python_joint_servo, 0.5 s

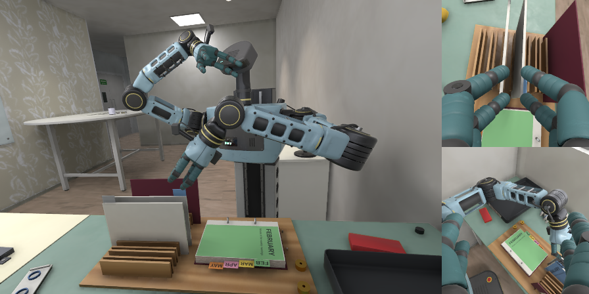R joints 121 39 -43 120 -69 80 -52, 257 2 523, 42 76 -49, 89 -44 9, 112, tips 19 -66 131, 19 66 131, -19 66 131, -19 -66 131. L joints 82 32 -66 101 -85 71 -88, 487 -32 231, 14 -64 -76, -92 -37 15, 12, tips 18 14 131, 19 -14 131, -19 -14 131, -19 14 131. Torso joints 626. Base. Camera 896 298 438, -87 -43 -24, -43 90 -6
right.servo_j([2.120, 0.677, -0.747, 2.099, -1.204, 1.391, -0.911])
right.gripper.move(0.112)
right.move_thumb(0.019, -0.066, 0.131)
right.move_index(0.019, 0.066, 0.131)
right.move_middle(-0.019, 0.066, 0.131)
right.move_ring(-0.019, -0.066, 0.131)
left.servo_j([1.434, 0.558, -1.148, 1.758, -1.491, 1.235, -1.537])
left.gripper.move(0.012)
left.move_thumb(0.018, 0.014, 0.131)
left.move_index(0.019, -0.014, 0.131)
left.move_middle(-0.019, -0.014, 0.131)
left.move_ring(-0.019, 0.014, 0.131)
torso.move(0.626)
base.move(0.000, 0.000, 0.000)

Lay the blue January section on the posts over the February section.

right.servo_j([2.121, 0.676, -0.747, 2.100, -1.205, 1.390, -0.910])
left.servo_j([1.452, 0.269, -1.274, 1.602, -1.735, 1.089, -1.499])
